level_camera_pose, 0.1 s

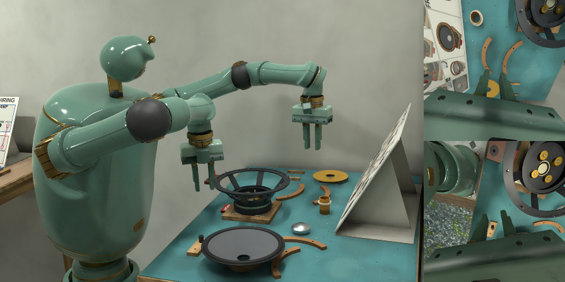R -53 491 1319, 1 100 1, 99 -1 14, 29. L 274 451 1502, 0 100 0, -84 0 54, 22. Base. Camera 616, -2 27 96, 100 7 0
R487623580501600501599499514029 L569613626500600500416500554022 B500500500

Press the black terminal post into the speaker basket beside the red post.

R485630569501600500599499514029
